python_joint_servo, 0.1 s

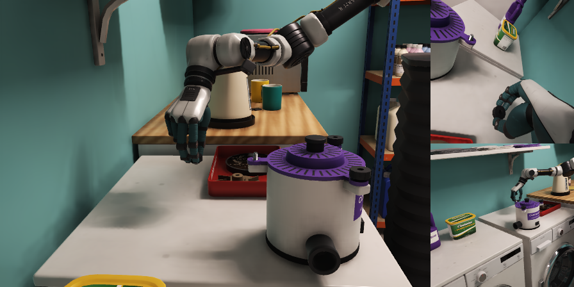R joints 11 54 79 58 -58 -11, 469 -573 117, 0 -1 -100, 100 0 0, 21, tips 15 30 124, 23 66 125, 6 65 125, -10 42 57, -22 42 51. Torso joints 460. Base. Camera 1133 -267 354, -89 -35 -28, -36 93 -3
arm.servo_j([0.196, 0.939, 1.372, 1.020, -1.006, -0.192])
arm.gripper.move(0.021)
arm.move_thumb(0.015, 0.030, 0.124)
arm.move_index(0.023, 0.066, 0.125)
arm.move_middle(0.006, 0.065, 0.125)
arm.move_ring(-0.010, 0.042, 0.057)
arm.move_little(-0.022, 0.042, 0.051)
torso.move(0.460)
base.move(0.000, 0.000, 0.000)

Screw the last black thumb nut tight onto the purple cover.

arm.servo_j([0.243, 0.922, 1.514, 0.935, -1.132, -0.053])
arm.gripper.move(0.006)
arm.move_thumb(0.016, 0.044, 0.120)
arm.move_index(0.022, 0.059, 0.123)
arm.move_middle(0.006, 0.057, 0.122)
arm.move_ring(-0.010, 0.043, 0.056)
